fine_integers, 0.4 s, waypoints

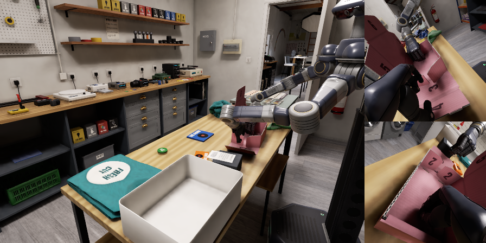R 439 -95 817, 1 1 -100, 15 99 1, 0, tips 13 45 123, 21 51 124, 4 49 124, -12 51 122, -28 53 109. L 472 180 884, -16 -19 -97, 9 98 -20, 28, tips 15 -17 106, 16 -76 108, 6 -43 74, -10 -40 66, -21 -39 59. Base. Camera 384 1221 1336, 36 -87 -33, -92 -38 -1
43886,-9488,81654,2351,31269,139,0,1338,4509,12295,2055,5111,12446,354,4921,12441,-1207,5123,12167,-2776,5330,10926,47232,18032,88429,-1570,-29702,2955,2757,1457,-1727,10637,1605,-7637,10778,587,-4331,7390,-992,-4000,6614,-2092,-3913,5935,0,0,0

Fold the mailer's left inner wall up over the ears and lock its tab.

43846,-9754,80499,2330,31263,-57,0,1749,6193,11584,2000,4335,12119,477,4591,12286,-1207,5137,12166,-2768,5404,10926,47641,21792,86882,-1589,-29660,2995,2790,1575,-1673,10621,1555,-7616,10786,588,-4331,7400,-1003,-4018,6602,-2059,-3916,5946,4,18,6
